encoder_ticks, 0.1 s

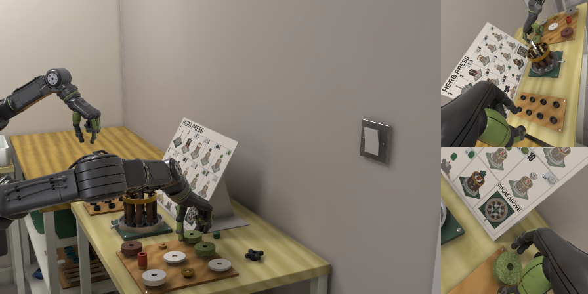R joints 119 48 -125 98 -96 44 -141, 563 -228 31, -1 0 -100, 97 26 -1, 67, tips 15 6 124, 23 89 126, 6 87 125, -10 40 66, -22 39 59. L joints 114 66 -79 104 113 -82 -5, 425 245 214, 0 0 -100, -64 77 0, 12, tips 15 -28 124, 15 -66 126, 7 -43 74, -10 -40 66, -21 -39 60. Torso joints 290. Base. Camera -75 -1425 614, 50 83 -24, 86 -52 0
3401,2599,621,3167,961,2546,444,67,15,6,124,23,89,126,6,87,125,-10,40,66,-22,39,59,3341,2796,1153,3236,3333,1119,1995,12,15,-28,124,15,-66,126,7,-43,74,-10,-40,66,-21,-39,60,290,0,0,2048

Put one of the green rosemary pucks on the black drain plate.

3374,2608,649,3169,939,2557,450,58,15,11,124,23,86,126,6,82,125,-10,41,66,-21,39,59,3341,2796,1153,3237,3333,1119,1995,11,15,-28,124,15,-65,126,6,-43,73,-10,-40,66,-21,-39,60,290,0,0,2048
